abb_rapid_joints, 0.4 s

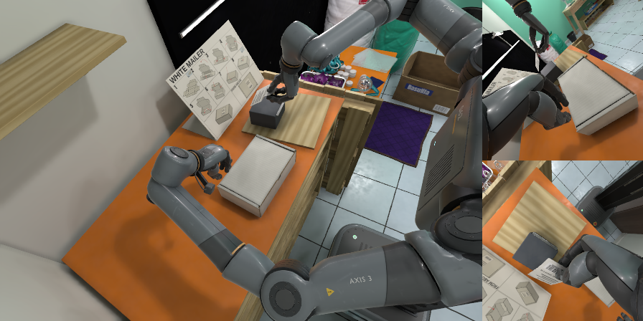R joints 82 67 -71 117 85 -82 -115, 599 -149 1070, 78 4 -62, -62 -4 -78, 0, tips 17 38 123, 24 50 124, 6 52 124, -13 46 120. L joints 55 48 -35 61 -77 87 101, 618 172 1017, 6 -6 -100, 6 100 -6, 12, tips 17 -33 124, 25 -61 125, 6 -61 125, -14 -62 121. Torso joints 665. Camera 290 452 1641, 38 -44 -81, -86 -48 -14
T_ROB_R: MoveAbsJ [82.1,67.1,-71.1,117.2,84.6,-81.8,-114.7], vmax, fine, tool0;
T_ROB_R: g_MoveTo 0.0;
T_ROB_R: Set_thumb [16.6,38.5,123.3];
T_ROB_R: Set_index [23.7,49.6,124.4];
T_ROB_R: Set_middle [5.6,52.0,124.0];
T_ROB_R: Set_ring [-12.5,46.1,119.6];
T_ROB_L: MoveAbsJ [54.9,48.3,-35.2,61.2,-77.2,86.7,100.8], vmax, fine, tool0;
T_ROB_L: g_MoveTo 11.9;
T_ROB_L: Set_thumb [16.9,-32.6,123.8];
T_ROB_L: Set_index [24.7,-60.9,124.9];
T_ROB_L: Set_middle [5.6,-61.0,124.7];
T_ROB_L: Set_ring [-13.9,-61.6,120.5];
Set_torso [664.9];

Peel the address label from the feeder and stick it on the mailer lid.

T_ROB_R: MoveAbsJ [85.0,53.5,-72.6,117.6,81.1,-85.8,-97.9], vmax, fine, tool0;
T_ROB_R: Set_thumb [18.4,49.6,119.8];
T_ROB_R: Set_index [22.7,42.2,121.4];
T_ROB_R: Set_middle [5.6,48.6,122.5];
T_ROB_R: Set_ring [-12.4,46.3,119.6];
T_ROB_L: MoveAbsJ [54.8,48.3,-35.1,61.3,-77.1,86.7,100.7], vmax, fine, tool0;
T_ROB_L: g_MoveTo 12.2;
T_ROB_L: Set_thumb [16.9,-33.0,123.4];
T_ROB_L: Set_index [24.7,-61.7,124.2];
T_ROB_L: Set_middle [5.6,-61.5,124.7];
T_ROB_L: Set_ring [-14.2,-61.7,120.5];
